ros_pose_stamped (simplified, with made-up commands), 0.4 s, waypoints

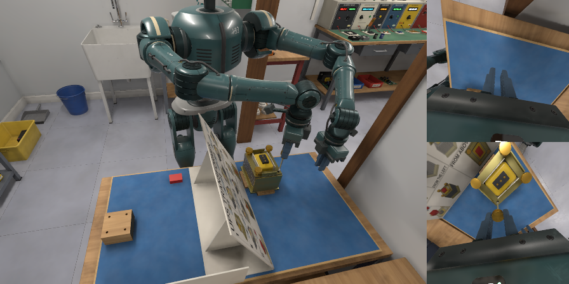R 503 66 200, -1 1 -100, -71 70 1, 24. L 541 226 104, 0 0 -100, 97 -23 0, 13. Base. Camera 869 -382 693, -67 34 -66, 42 91 4
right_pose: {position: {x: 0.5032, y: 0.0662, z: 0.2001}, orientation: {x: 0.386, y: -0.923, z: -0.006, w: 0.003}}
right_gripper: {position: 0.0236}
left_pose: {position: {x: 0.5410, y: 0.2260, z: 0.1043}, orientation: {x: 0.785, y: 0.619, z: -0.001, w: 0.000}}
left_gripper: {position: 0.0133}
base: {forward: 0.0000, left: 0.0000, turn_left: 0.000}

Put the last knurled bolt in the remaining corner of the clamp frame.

right_pose: {position: {x: 0.5034, y: 0.0666, z: 0.1864}, orientation: {x: 0.383, y: -0.924, z: 0.000, w: 0.002}}
right_gripper: {position: 0.0117}
left_pose: {position: {x: 0.5409, y: 0.2260, z: 0.1044}, orientation: {x: 0.786, y: 0.619, z: 0.001, w: 0.000}}
